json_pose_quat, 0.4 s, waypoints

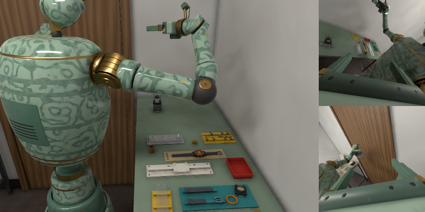R 406 -249 1337, 30 95 -12, 95 -31 -10, 110. L 349 212 1220, -12 -95 -30, -92 -1 39, 110. Base. Camera -622 -736 1499, 82 38 -43, 43 -90 0
{"right": {"position": [0.406, -0.249, 1.337], "rotation": [0.416, -0.626, -0.413, -0.514], "gripper": 0.110}, "left": {"position": [0.349, 0.212, 1.220], "rotation": [0.514, 0.648, -0.482, 0.290], "gripper": 0.110}, "base": [0.000, 0.000, 0.000]}

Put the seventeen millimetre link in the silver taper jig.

{"right": {"position": [0.466, -0.257, 1.355], "rotation": [0.496, -0.580, -0.255, -0.594]}, "left": {"position": [0.350, 0.212, 1.220]}}
